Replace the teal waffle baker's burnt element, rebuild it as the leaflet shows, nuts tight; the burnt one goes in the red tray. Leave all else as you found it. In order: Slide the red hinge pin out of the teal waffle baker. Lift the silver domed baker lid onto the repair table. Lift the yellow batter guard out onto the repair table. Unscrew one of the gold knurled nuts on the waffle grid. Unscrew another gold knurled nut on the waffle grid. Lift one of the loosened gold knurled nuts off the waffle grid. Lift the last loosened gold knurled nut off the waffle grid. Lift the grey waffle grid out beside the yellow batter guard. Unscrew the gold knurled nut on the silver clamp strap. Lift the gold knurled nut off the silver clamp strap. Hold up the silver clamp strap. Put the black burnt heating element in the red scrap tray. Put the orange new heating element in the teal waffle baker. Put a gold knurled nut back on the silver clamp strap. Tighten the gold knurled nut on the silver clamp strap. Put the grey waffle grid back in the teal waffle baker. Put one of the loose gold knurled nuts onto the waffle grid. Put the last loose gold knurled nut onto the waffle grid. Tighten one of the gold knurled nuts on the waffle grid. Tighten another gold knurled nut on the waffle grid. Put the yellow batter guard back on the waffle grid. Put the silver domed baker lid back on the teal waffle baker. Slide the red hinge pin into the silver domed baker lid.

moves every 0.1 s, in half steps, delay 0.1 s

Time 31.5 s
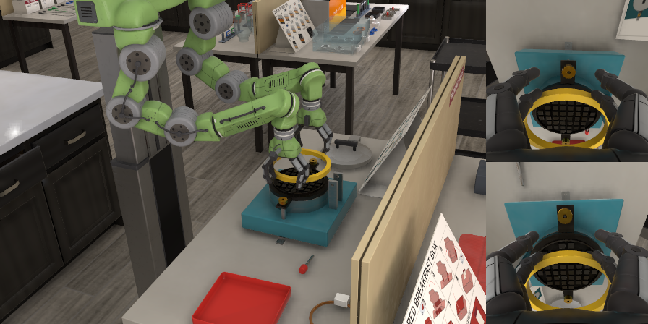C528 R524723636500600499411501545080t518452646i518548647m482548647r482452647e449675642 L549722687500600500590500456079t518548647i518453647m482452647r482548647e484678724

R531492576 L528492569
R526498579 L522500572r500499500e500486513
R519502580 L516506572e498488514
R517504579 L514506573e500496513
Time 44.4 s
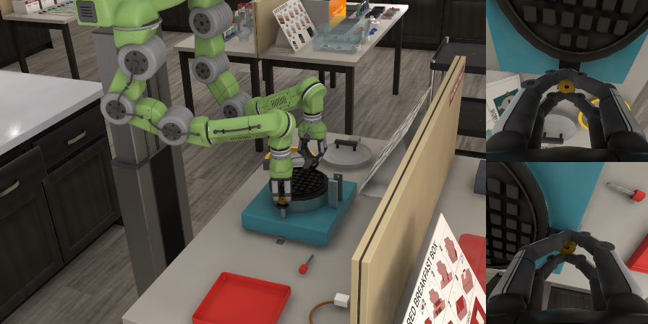C528 R520735626501600500499500400000t520500642i518505647m482501643r482495646e444674640 L549735685500600500403500525000t519503644i518497646m482496646r482501645e486698722

L498500501500472500500
R498502501500496500500
Rt498528478 L500500500500500500500m500549454
hold
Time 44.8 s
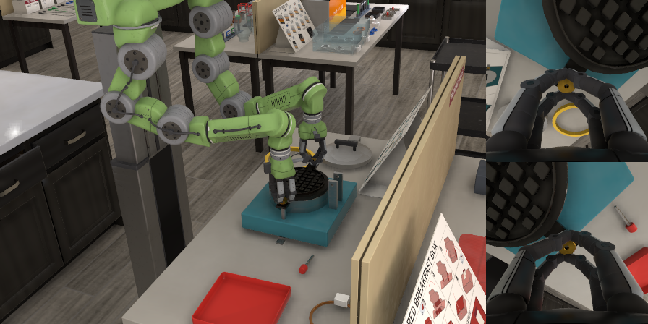C528 R520735626501600500531500405000t520500642i518507647m482501643r482494647e444673640 L549735685500600500400500493000t519503644i518496646m482495647r482501645e486698722

Rr500549454
Rt498528479i500451454m500459463r500549455 Lt500468475i500547455m500548455r500456458
R498500501t499519487i500460468m500468476r500540469 L500498500500502500500t500476484i500538469m500539469r500466472
R498498501500504500500t499501499i500484489m500492495r500516490 L500496500t499495496i500514491m500515490r500490493
Rt499487504i500504498m500511503r500496499 L500496500500504500500t499511503i500492500m500494499r500510501
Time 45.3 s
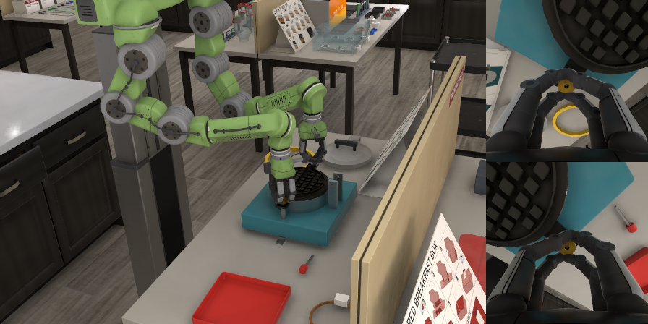C528 R520735626500600500532500405000t520500642i518507647m482501643r482493647e444673640 L549735685500600500400500493000t520501643i518496646m482495647r482501645e486698722

R498500501500512500500t499486504i500507499m500513503r500494499 L498498501500512500500t499512503i500490500m500491500r500513502
R498498501500552500500m500513504 L498496501500552500500m500489501
R498498501500596500500t499492503i500508502m500512504r500492502 L496496502500594500500t499507502i500490502m500490502r500510502
R498498501500618500500t499498501i500503501m500506502r500497501 L498498501500618500500t500502501i500496501m500496501r500505501
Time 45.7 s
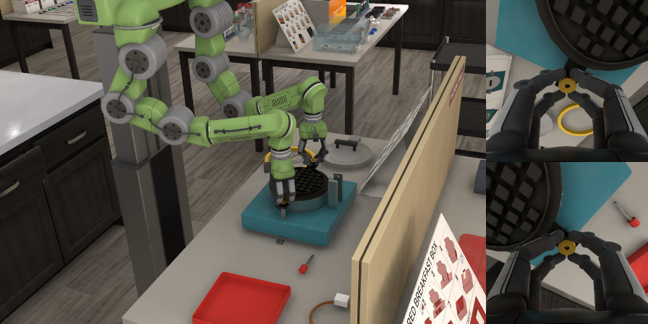C528 R520735626500600500516500401008t519487646i518512646m482510645r482489646e444674640 L549735685500600500400500509008t519512646i518489646m482489646r482511646e486697722

R498500501500622500500m500501500r500499500 L498500501500622500500i500499500m500499500r500501500
R498498501499622498500i500499500 L498500501500622500500i500501500m500501500r500499500
R498498501500622500500t500501500 L498500501500622500500
R498498501500624500500 L497498499500622500500m500501500
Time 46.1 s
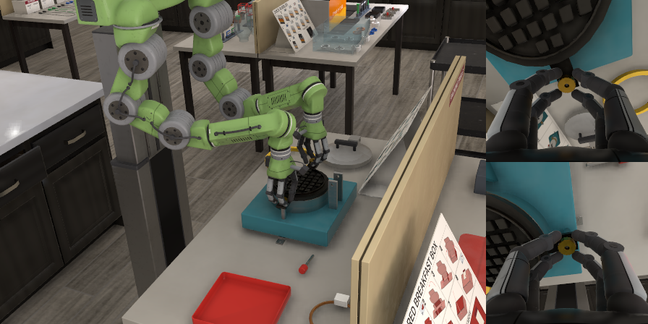C528 R520735626500600500435500424014t518485647i518515647m482515647r482486647e444678640 L549735685500600500443500582014t519515647i518485647m482485647r482515647e486695723

R500500500500624500500 L498498501499622498500
R498500501500622500500 L498500501500622500500
R498498501500622500500 L498500501500622500500
R497500499500622500500 L498498501500622500500
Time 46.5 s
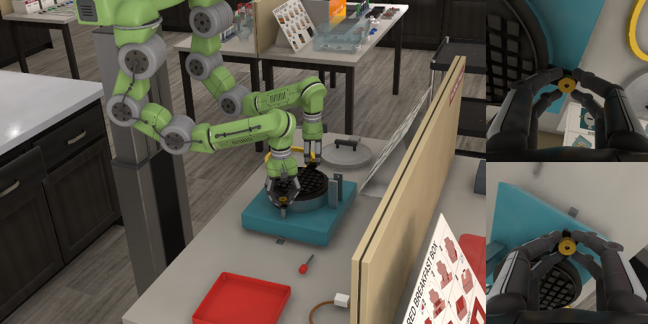C528 R520735626500600500400500504012t518486647i518514647m482515647r482486647e444682640 L549735685500600500527500596013t519514647i518486647m482486647r482514646e485692723

R498500501500622500500 L498498501500622500500
R498500501500622500500 L498498501500624500500
R498498501500622500500 L497500499500622500500
R498498501500622500500e506510499 L498500501499622498500
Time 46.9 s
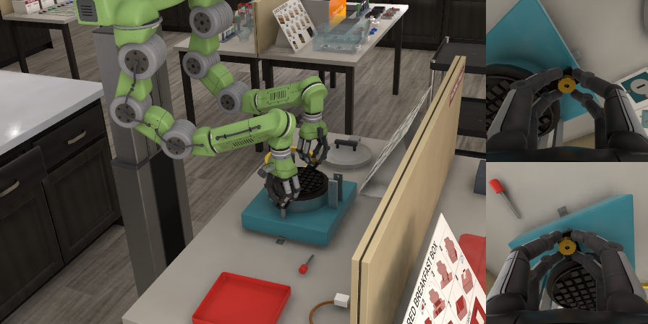C528 R520735626500600500440500580012t518486647i518514647m482515647r482486647e445686640 L549735685499600500592500539013t519514647i518486647m482486647r482514646e484689723

R498498501500622500500 L498498501499622498500
R498500501500622500500 L496498502500622500500
R497500499500622500500 L498500501500622500500
R497498499500622500500 L498500501500622500500
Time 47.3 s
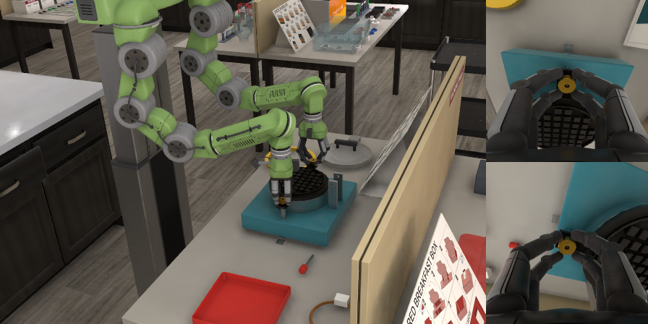C528 R520735626500600500524500597012t518486647i518514647m482515647r482486647e446689640 L549735685500600500588500453013t519514647i518486647m482486647r482514646e484685724

R498500501502622499500 L498498501499622498500
R498500501502622499500 L497498499500622500500
R498498501500622500500 L498498501500622500500
R498498501500622500500 L498498501500622500500e498478501
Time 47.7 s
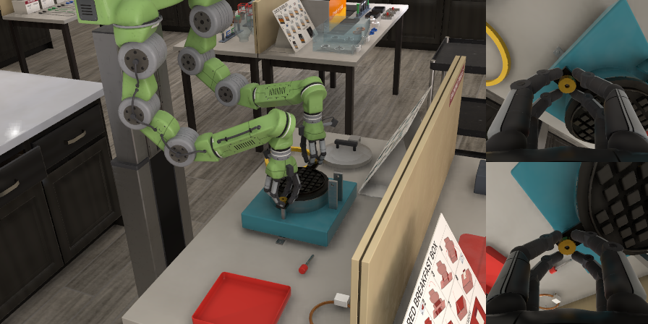C528 R520735626500600500591500542012t518486647i518514647m482515647r482486647e447692639 L549735685500600500519500402013t519514647i518486647m482486647r482514646e483681724

R498498501500622500500 L498498501500624500500
R498500501500622500500 L498498501500624500500
R498500501500614500500 L498498501497614499500
R498498501500574500500 L496500502498572501500
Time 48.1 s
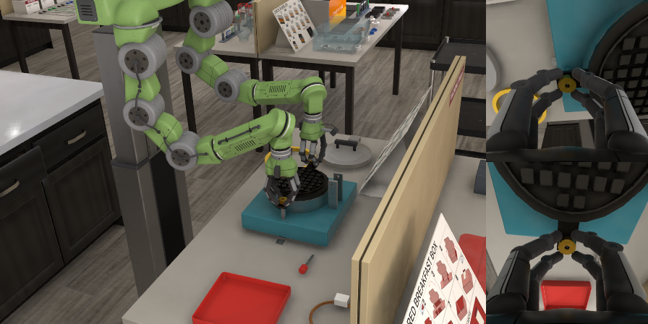C528 R520735626500600500590500456012t518486647i518514647m482515647r482486647e448695639 L549735685500600501435500424013t519514647i518486647m482486647r482514646e483677724

R498498501500528500500 L498500501500528500500
hold
hold
R497500499t500504500i500497500m500497500r500503500 L497500499500498500500t500497500i500503500m500503500r500497500
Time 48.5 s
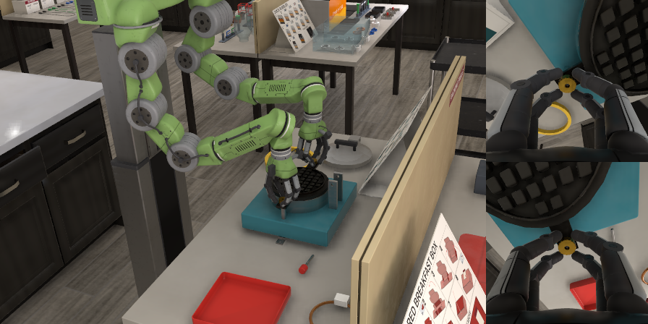C528 R520735626500600500571500429012t518486647i518514647m482515647r482486647e448696639 L549735685500600500414500449013t519514647i518486647m482486647r482514646e483676724

R497502499499498498500t500506500i500495500m500495500r500505500 L497502499500496500500t500494500i500505500m500505500r500495500
R497500499499496498500t500506500i500495500m500495500 L498500501499496498500i500505500m500505500
R498500501500496500500t500501500i500495500m500495500r500505500 L498498501499496498500t500494500i500505500m500505500r500495500
R498500501500496500500i500494500m500495500r500505500 L498498501500496500500t500494500i500505500m500506500r500495500
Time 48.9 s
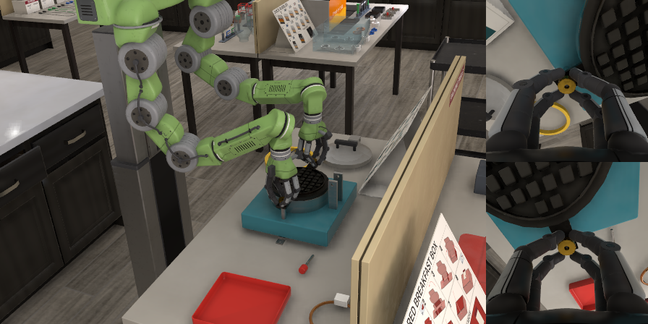C528 R520735626500600500572500430004t518490647i518510647m482511647r482489647e447697639 L549735685500600500415500447004t519510647i518490647m482489647r482511647e483676724

R498500501500488500500t500500499m500495500r500505500 L498500501500488500500i500506500m500506500r500495500
R497498499500448500500t500509496i500489495m500490495r500510495 L498500501500448500500t500492496i500512495m500512495r500489495
R498498501500406500500t500524487i500470480m500470481r500529481 L498500501500406500500t500477486i500532480m500531480r500469480
R498498501500384500500t500535477i500456462m500457463r500543463 L498498501500384500500t499473483i500537474m500537474r500463475
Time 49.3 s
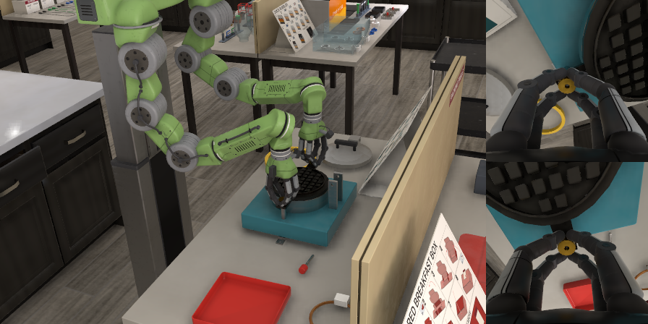C528 R520735626500600500582500443000t518491646i518507647m482507647r482493647e448696639 L549735685500600500425500434000t519506647i518493647m482493647r482507647e483677724

R497498499500378500500t500535473i500454456m500454457r500546457 L498498501500378500500t499467476i500545462m500544463r500456464
R497496499500376500500t500533475m500455459r500545459 L497498499500376500500t499465473i500547457m500546458r500454459
R497496499500376500500i500454457m500456460 L497496499500378500500t499464472i500549455m500546457r500455459
R498496501500378500500t499532475 L498496501500378500500
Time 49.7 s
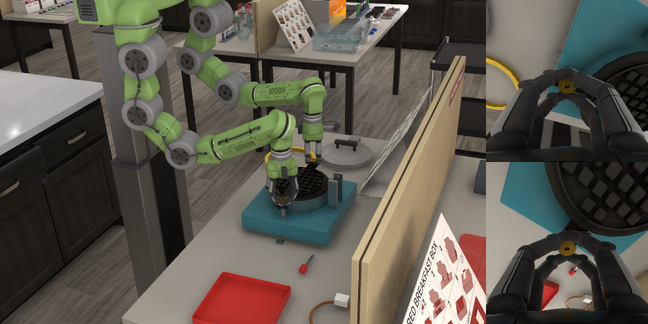C528 R520736626500600500597500526000t519497644i518505646m482504645r482495645e447694639 L549736685500600500502500400000t519503646i518494646m482496645r482503644e483681724

R498496501500378500500 L498498501500376500500
R497496499500378500500 L498496501502376499500m500547456
R497496499500378500500 L498496501500378500500
R497496499500378500500 L498498501500378500500
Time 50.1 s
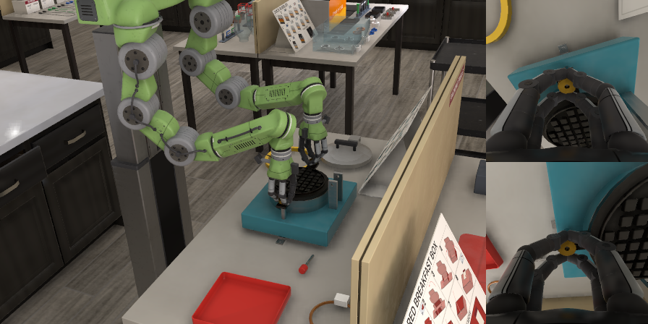C528 R520736626499600500551500586000t519497644i518505646m482504645r482495645e446691639 L549736685500600500572500430000t519503646i518495646m482496646r482502644e483685724

R497496499499378498500 L498498501500378500500
R497496499499378498500e496494500 L498498501500378500500e505508497
R497496499500378500500 L498498501500378500500
R497496499500376500500 L498498501500378500500
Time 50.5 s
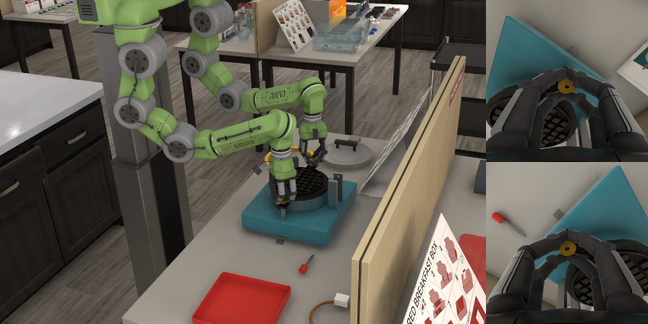C528 R520736626500600500465500594000t519497644i518505646m482504645r482495645e446688640 L549736685500600500599500511000t519503646i518495646m482495646r482502644e484688724

R497496499500378500500 L498498501500378500500m500548454
R497496499500378500500 L497498499500376500500
R497496499500378500500 L498496501500378500500m500547455r500457460
R499496498499378498500 L498498501500378500500
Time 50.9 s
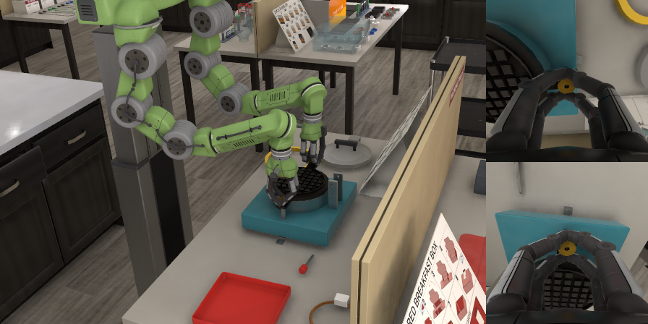C528 R520735626499600500402499521000t519497644i518505646m482504645r482495645e445685640 L549735685500600500544500590000t519503646i518495646m482496646r482501644e484691723

R497496499499378498500 L497498499498378501500
R497496499500378500500 L497496499500378500500
R500496500500378500500t499530477i500455458 L498498501500378500500m500548454
R500496500502376499500 L497498499500376500500
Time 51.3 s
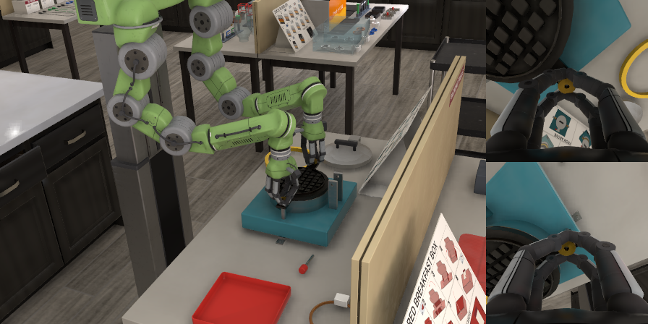C528 R520735626500600499422499438000t519499643i518505645m482504645r482495645e444682640 L549735685500600500458500591000t519503646i518495646m482495647r482501644e485694723

R497496499502376499500 L498498501500376500500
R497496499500378500500 L498498501500378500500m500549453
R498496501499386498500 L498496501500386500500
R498496501500428500500i500453456e500460500 L498498501500428500500m500548454e504506498
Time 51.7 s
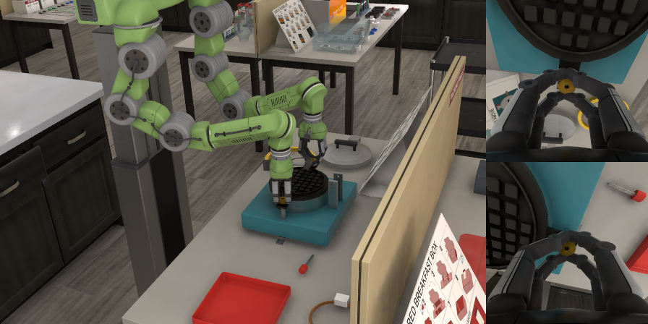C528 R520735626500600500500500400000t519499643i518506646m482504645r482495645e444679640 L549735685500600500403500524000t519503646i518495646m482495647r482501644e486697722

R497496499500472500500 L498498501500472500500
hold
Rt499527479
R498498501t500526481i500454457m500457461r500545460 Lt499465472i500548456m500548454r500458461
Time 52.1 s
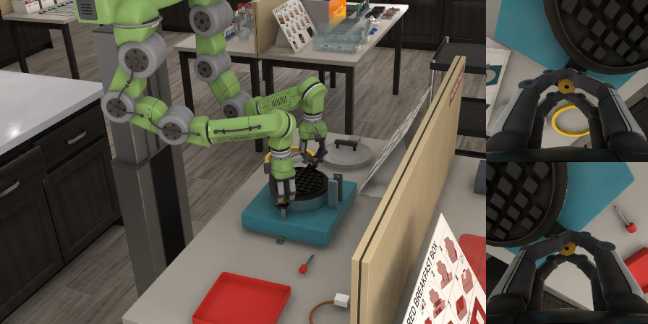C528 R520735626500600500532500405000t519502641i518506646m482504645r482495645e444674640 L549735685500600500400500492000t519503646i518495646m482494647r482501644e486698722

Rt500517488i500463470m500466474r500536473 L498496501t499474481i500539470m500539468r500467474
R498496501500502500500t499500500i500486491m500488493r500513493 L498496501499502498500t499493494i500515490m500515489r500491494
R498496501500504500500t499486505i500505499m500507501r500493501 L500496500499504498500t499509500i500494499m500495498r500511502
R498496501500512500500t499485506i500507500m500509502r500491502 L498496501500512500500t499510501i500492500m500494499r500513503
R498496501500552500500i500505499r500492501 L497496499500552500500m500490502r500513504
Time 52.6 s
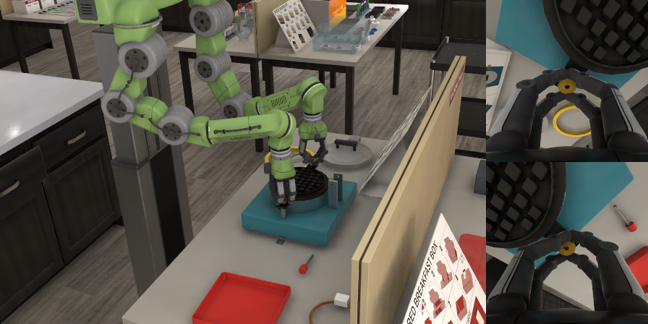C528 R520735626500600500529500404000t519497643i518510647m482507645r482493645e444674640 L549735685500600500400500494000t519508645i518493645m482494645r482504644e486698722

R498498501500594500500t499492502m500507501r500494501 L496498500500596500500t500505502i500493502m500492502r500511503
R496500502500618500500t500497500m500503500 L496500500500618500500t500502501i500497501m500497501r500507502
R498500501500622500500t500499500m500501500r500499500 L498498501500622500500r500501500
R498500501500622500500 L498498501500622500500t500499500
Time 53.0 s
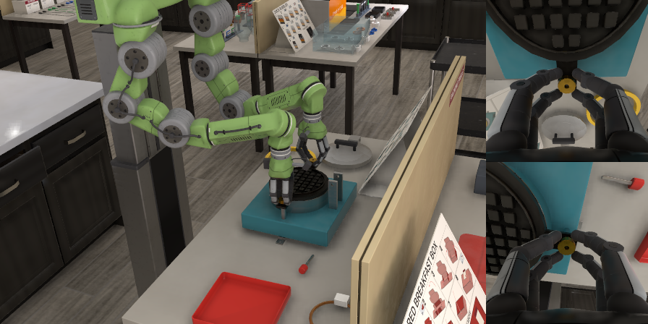C528 R520735626500600500463500407013t518485647i518514646m482514646r482485647e444676640 L549735685500600500419500558013t518515647i518486647m482485647r482516647e486697722

R497500499500622500500t500501500 L498500501500622500500
R498500501500624500500 L498500501500622500500r500498500
R498500501500624500500 L498498501502622499500
R498498501500622500500 L498498501500622500500r500499500
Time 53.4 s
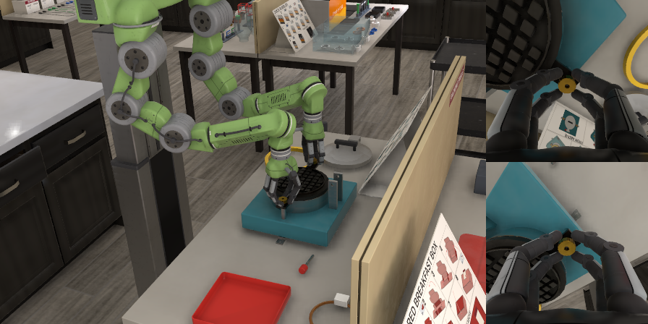C528 R520735626500600500404500471012t518486647i518514646m482514646r482486646e444680640 L549735685500600500494500600012t518514647i518486647m482485647r482515647e485694723

R498498501500622500500 L498498501500622500500
R498498501500622500500 L498500501500622500500
R498500501500622500500 L498498501499622498500
R498500501500622500500 L498498501499622498500
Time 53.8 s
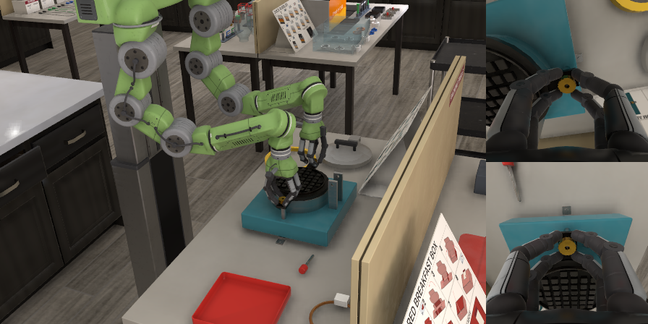C528 R520735626500600500417500556012t518486647i518514646m482514646r482486646e445684640 L549735685499600500574500568012t518514647i518486647m482485647r482514647e485691723

R498500501501622502500 L498498501500622500500
R498498501501622502500 L497498499500622500500
R497498499500622500500 L498500501500622500500
R497500499500622500500 L498500501499622498500
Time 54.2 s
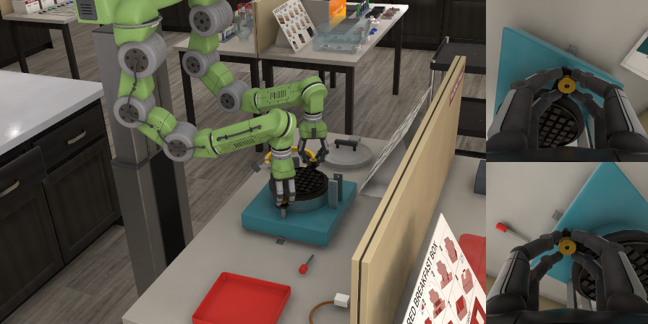C528 R520735626499600500491500600012t518486647i518514646m482514646r482486646e446688639 L549735685499600500599501485012t518514647i518486647m482485647r482514647e484688723

R498500501500622500500 L496498502499622498500
R498498501500622500500 L498498501499622498500
R498498501500622500500 L498498501500624500500
R498498501500622500500 L498498501500624500500
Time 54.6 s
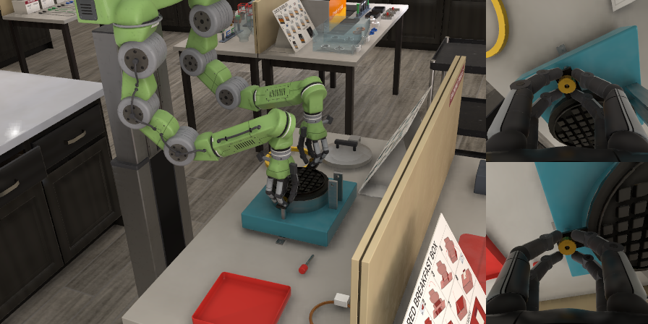C528 R520735626500600500572500570012t518486647i518514646m482514646r482486646e446691639 L549735685500600500551500414012t518514647i518486647m482485647r482514647e484685724

R498500501500622500500 L498498501499622498500
R498500501500622500500 L497500499499622498500
R497498499500622500500 L497500499500622500500
R498498501500622500500 L498498501500622500500
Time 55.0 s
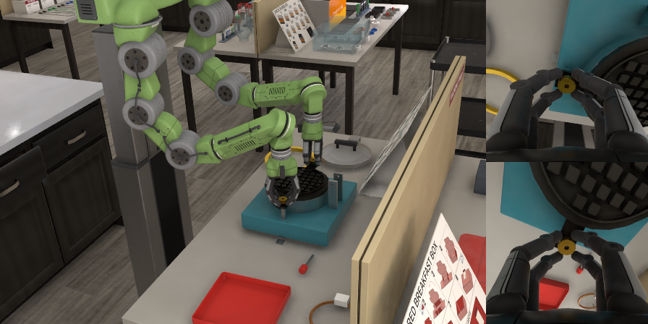C528 R520735626500600500599500488012t518486647i518514646m482514646r482486646e447694639 L549735685500600500464500407012t518514647i518486647m482485647r482514647e483681724

R498498501500614500500 L498498501500614500500
R498500501500572500500 L498498501500572500500
R498500501500528500500 L496500502500528500500
L498498501
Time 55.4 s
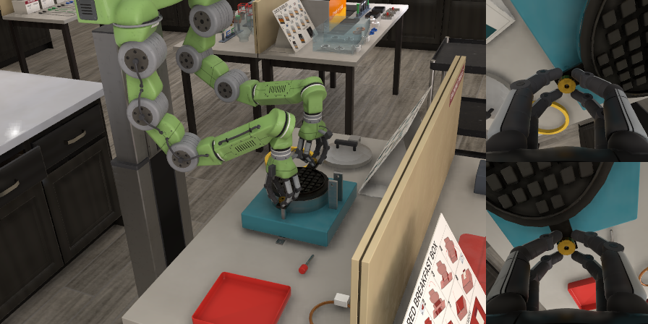C528 R520735626500600500572500430012t518486647i518514646m482514646r482486646e448696639 L549735685500600500415500447012t518514647i518486647m482485647r482514647e483678724

hold
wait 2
R496500500499498498500t500505500i500496500m500495500r500505500 L498500501499498498500t500494500i500505500m500506500r500494500
L498502501
R498500501500496500500t500505500i500496500m500495500r500505500 L496502502500496500500t500494500i500505500m500506500
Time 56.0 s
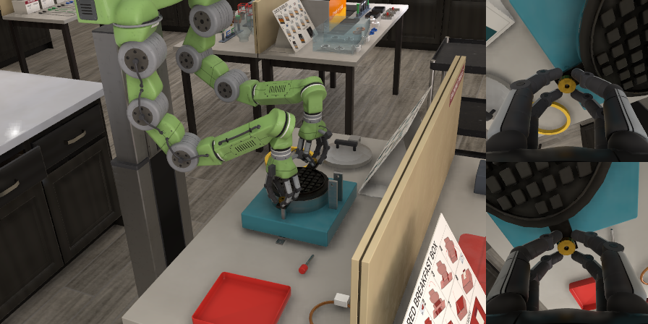C528 R520735626500600500571500430012t518486647i518514646m482514646r482486646e448697639 L549735685500600500415500448012t518513647i518486647m482486647r482514647e483678724

Rt500501500i500495500m500495500r500505500 L498498501500496500500t500495500i500505500m500507500r500494500
R498498501500496500500i500501500m500495500r500505500 L498498501500496500500i500503500
R497498499500488500500t500499499m500495500r500505500 L498498501500488500500t500485492i500521489m500521488r500479489
R498500501500450500500t500509496i500489495m500489495r500511495 L498500501500448500500t500475483i500535476m500535474r500465475
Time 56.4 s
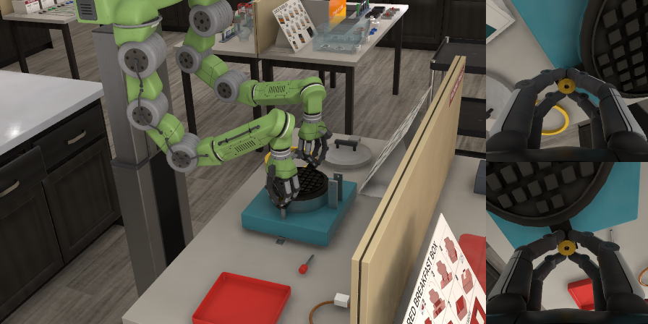C528 R520735626500600500573500432004t518490647i518510647m482508647r482492647e448697639 L549735685500600500416500445000t518507648i518491647m482493648r482508648e483678724

R498500501500406500500t500524487i500468481m500470480r500530480 L498498501500406500500t500470480i500540471m500540470r500460470
R498498501500382500500t500534477i500454464m500457462r500544462 L498496501500384500500t500469479i500542468m500542466r500458466
R497496499500378500500t500534475i500455460m500455457r500546457 L498496501500378500500t499467476i500545463m500545461r500455461
R497496499502378499500i500458463 L498496501500378500500t499465473i500547458m500546457r500455458
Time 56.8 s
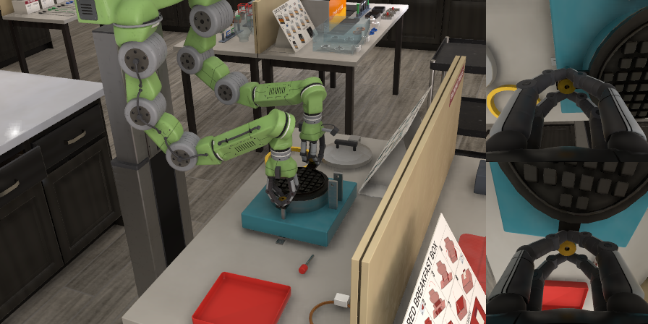C528 R520735626500600500598500482000t519497644i518503643m482504645r482495646e447695639 L549736685500600500459500409000t519503645i518494645m482497645r482502645e483681724

R497496499502378499500t499531476m500457460r500544460 L498496501502378499500
R497496499499378498500 L498496501502376499500t499465472
R498496501499378498500 L498496501500378500500
R498496501500378500500 L498496501499378498500m500547456
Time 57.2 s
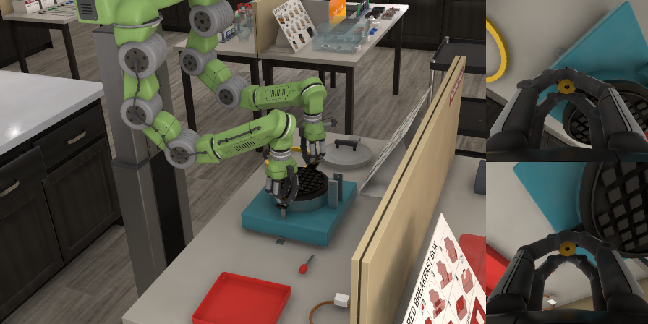C528 R520735626500600501583500556000t520497644i518504643m482503644r482496645e447693639 L549736685500600500535501406000t519503645i518494645m482496646r482502644e483684724

R497496499500378500500r500544459 L498496501500378500500
R497496499499376498500 L498496501500378500500m500547455
R497496499499376498500i500457462 L496496502500378500500
R497496499500378500500 L496496502500378500500
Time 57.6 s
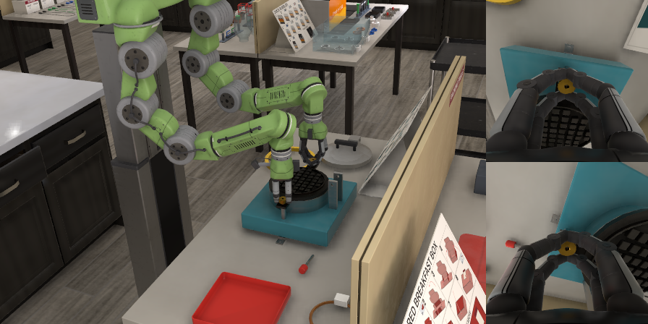C528 R520735626499600501497499600000t520498644i518504644m482503644r482496645e446690639 L549735685500600500598500478000t519503645i518494645m482495646r482502644e484688724

R497496499500378500500 L498496501500378500500
R497496499499378498500 L496496502501378502500r500456459
R497496499499378498500 L496496502501376502500
R497496499500378500500i500456461e496478502 L496498502500376500500
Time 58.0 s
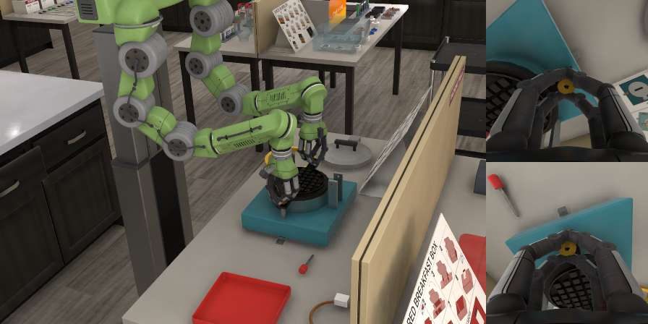C528 R520735626499600500421499561000t520499643i518504644m482502644r482497644e446687640 L549735685500600500579500562000t519503645i518494645m482495646r482501644e485691723

R497496499500378500500i500456460 L496498500500378500500m500548454
R497496499499378498500 L497496499500378500500
R497496499499378498500 L497496499500378500500
R497496499500376500500t498528478 L497496499500378500500
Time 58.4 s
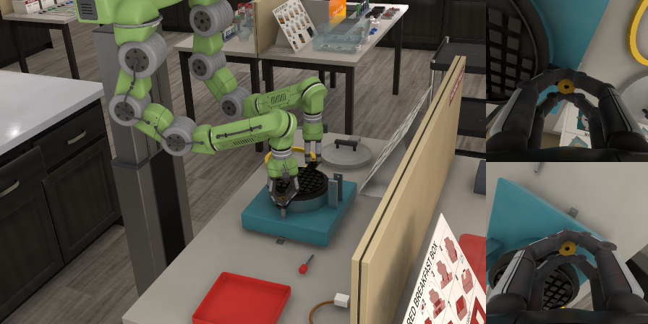C528 R520735626499600499403499477000t520500643i518504645m482502644r482496644e445683640 L549735685500600500501500600000t519503645i518494645m482496646r482501644e485695723

R497496499502378499500t498527479 L497496499500378500500
R497496499502378499500r500544460 L498496501500378500500
R497496499500378500500i500455458 L498496501500378500500
R497498499500378500500i500454458r500545459 L498498501500378500500
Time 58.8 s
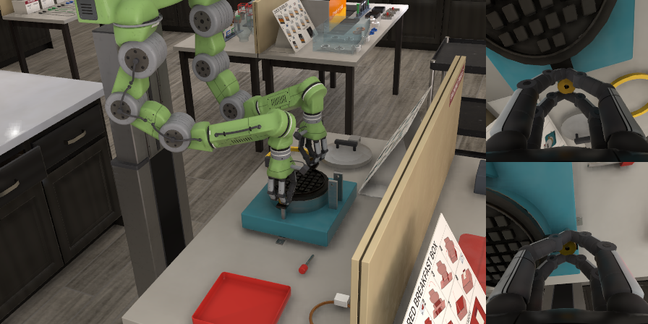C528 R520735626500600500456500410000t520501642i518506646m482501644r482496645e444679640 L549735685500600500423500564000t519503645i518494645m482495647r482501644e486697722

R497498499500386500500 L498498501500386500500
R497498499500428500500 L498496501500428500500m500549453
R498498501500472500500i500453457r500546458 L500496500500472500500
Rr500546457
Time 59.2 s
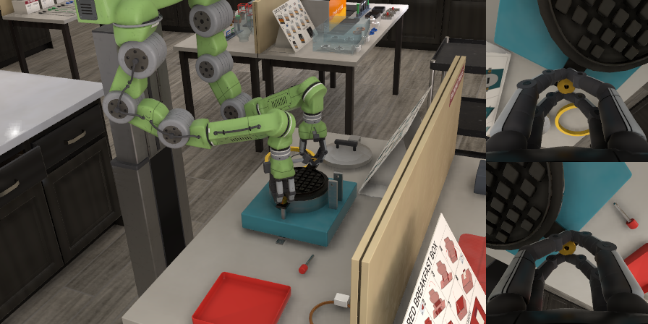C528 R520735626500600500529499404000t520501642i518507646m482501643r482495646e444676640 L549735685500600500400500494000t519503645i518494645m482494648r482501644e487699722

Rm500458462
Rr500545458 Lm500550452
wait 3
R500498500
Rr500546457
hold
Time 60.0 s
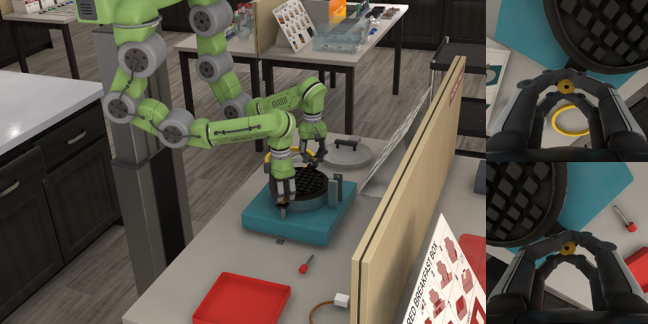C528 R520735626500600500531500405000t520501641i518507647m482501643r482494646e444676640 L549735685500600500400500492000t519503645i518494645m482494648r482501644e487699722

hold
Rt499524483i500456462m500462468r500544462 L498498501499502498500t499468476i500544463m500547458r500460465
R498498501500502500500t499510494i500472481m500479486r500528481 Lt499483489i500527483m500530479r500477485
R498496501500504500500t499492503i500496496m500503500r500503496 L498496501500504500500t500503499i500502498m500503495r500503499
R499498503500512500500t499486505i500506500m500513504r500494500 L500496500500512500500t500511501i500492501m500493498r500513502
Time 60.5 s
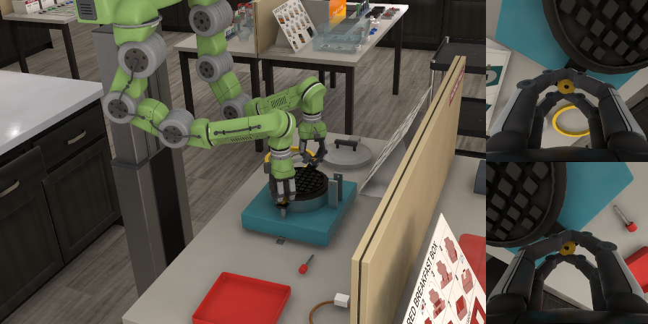C528 R520735626500600500530500405000t520500642i518508647m482501643r482493647e444676640 L549735685500600500400500493000t519504645i518494645m482493648r482501644e486699722

R499498503500552500500m500513504 L498498501500552500500m500492500r500513503
R498496501499594498500t499491503m500513504r500491503 L496496502500596500500i500492502m500490502r500512503
R499498498499618498500i500504501m500510503r500494502 L496500502500618500500r500508502
R498500501500622500500i500502500m500504501r500498500 L498500501500620500500m500498501r500502501
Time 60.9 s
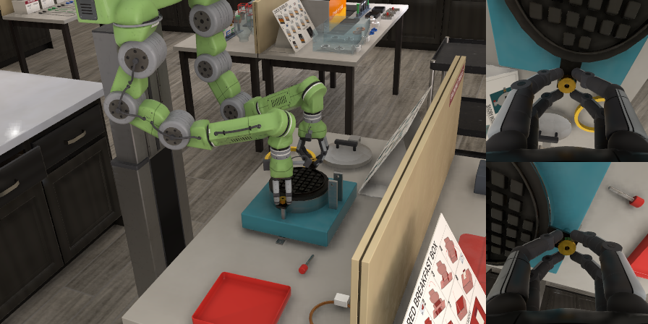C528 R520735626501600499485499401010t519487647i518513647m482513647r482487647e444678640 L549735685500600500408500539011t519514646i518487646m482486646r482514646e486698722

R498500501500622500500i500501500m500500499 L500500500500622500500
R498500501500622500500m500498499 L498500501500622500500m500501500r500498500
R498498501500622500500 L496500502500622500500
R498498501500622500500 L497498499500622500500
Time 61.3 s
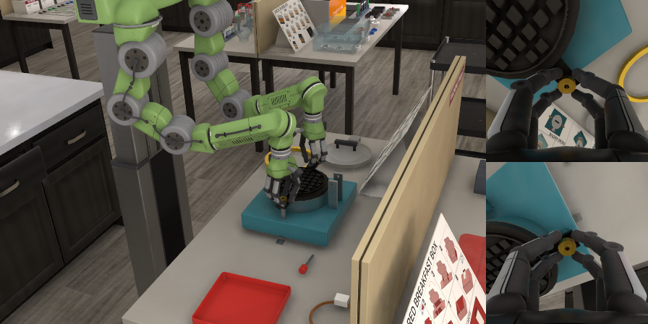C528 R520735626500600499414500450012t519486647i518514647m482515647r482486647e444682640 L549735685500600500472500596013t519514646i518486647m482485647r482515647e486696723

R498498501500624500500 L498498501500624500500
R498498501500624500500 L498498501500624500500
R498498501500622500500 L498498501499622498500
R498500501500622500500 L497498499499622498500
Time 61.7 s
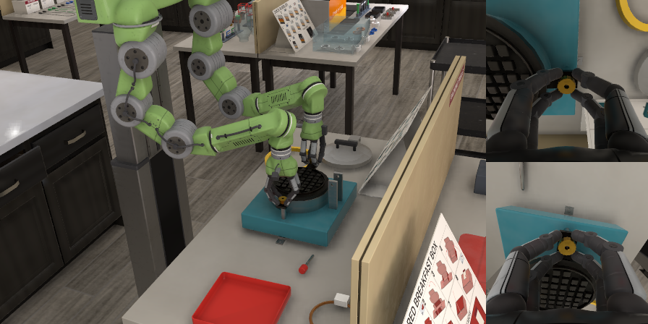C528 R520735626500600500407500536012t519486647i518514647m482514646r482486647e445685640 L549735685499600500557501582013t519514646i518486647m482486647r482514647e485693723

R498500501500622500500 L497498499502622499500
R498498501500622500500 L498498501502622499500
R498498501500622500500 L498500501500622500500
R497500499500622500500 L498500501500622500500
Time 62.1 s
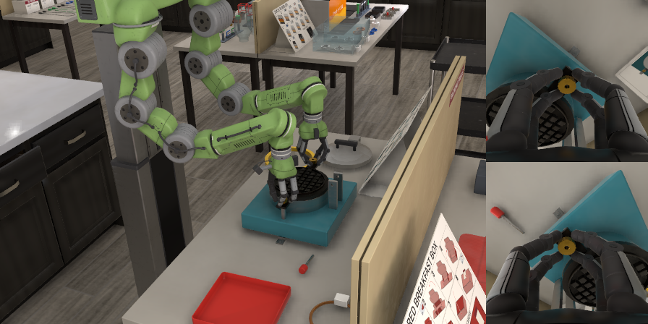C528 R520735626500600500469500595012t519486647i518514647m482514646r482486647e446689639 L549735685500600500600500507013t519514646i518486647m482486647r482514647e485690723

R498500501500622500500 L498498501499622498500
R498498501500622500500e504506498 L498498501499622498500
R498498501500622500500 L498498501500622500500
R497500499500622500500 L496498502500622500500
